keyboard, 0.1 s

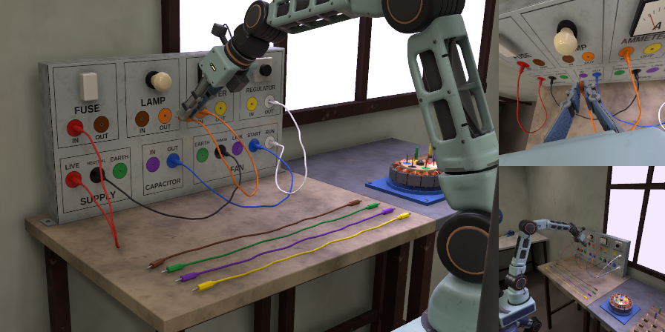R -125 268 1352, -57 70 43, 61 2 79, 11. Base. Camera 504, 1 28 96, 100 -2 0

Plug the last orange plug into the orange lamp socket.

> a6 f1 w12 e4 x11
